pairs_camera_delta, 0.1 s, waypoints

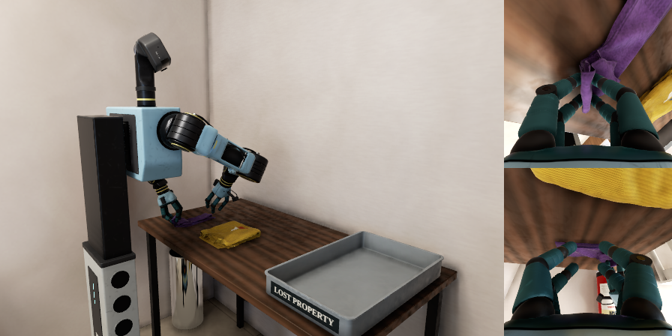R -172 178 1573, -41 80 45, -58 15 -80, 30, tips 18 -23 131, 19 23 131, -19 23 131, -19 -23 131. L -356 237 1607, 39 91 13, 92 -37 -16, 4, tips 18 8 132, 19 -12 133, -19 -11 133, -19 8 132. Base. Camera 562, 0 -98 -18

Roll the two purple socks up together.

R: position x=+0 y=-1 z=+1 grip=-1 thumb thumb_x=+0 thumb_y=-1 thumb_z=-1 index index_x=+0 index_y=+0 index_z=+0 ring ring_x=+0 ring_y=+0 ring_z=+0 | L: position x=+8 y=-13 z=-4 rotation rx=-0.3 ry=-12.3 rz=+15.2 grip=-4 thumb thumb_x=+0 thumb_y=-12 thumb_z=-6 index index_x=+0 index_y=+19 index_z=-8 middle middle_x=+0 middle_y=+18 middle_z=-8 ring ring_x=+0 ring_y=-16 ring_z=-8 | base forward=+0 left=+0 turn_left=+0.0
